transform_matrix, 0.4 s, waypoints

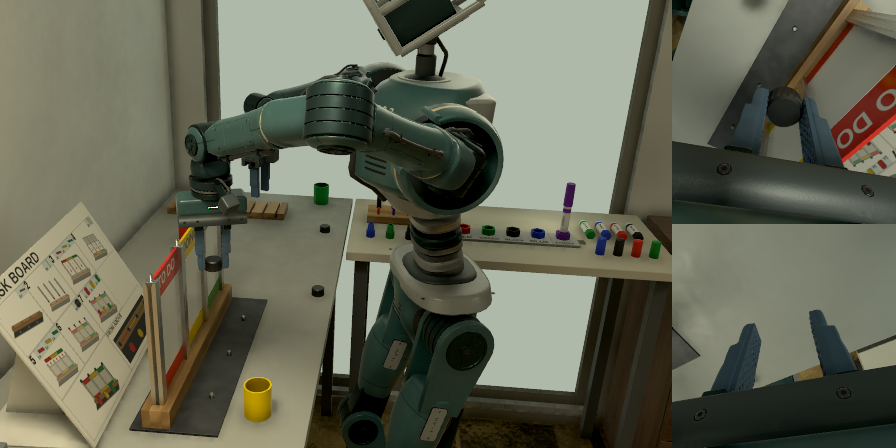R 303 -405 187, 0 0 -100, -51 -86 0, 44. L 434 166 259, 0 -1 -100, 100 8 0, 28. Base. Camera 449 1257 763, -19 -91 -37, -98 19 3
right matrix: 0.858 -0.514 0.003 0.303 -0.514 -0.858 -0.004 -0.405 0.005 0.002 -1.000 0.187; gripper: 0.044
left matrix: -0.081 0.997 0.005 0.434 0.997 0.081 -0.010 0.166 -0.011 0.004 -1.000 0.259; gripper: 0.028
base: 0.000 0.000 0.000

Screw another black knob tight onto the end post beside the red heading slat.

left matrix: -0.383 0.924 0.005 0.512 0.924 0.384 -0.006 0.232 -0.008 0.002 -1.000 0.307; gripper: 0.002
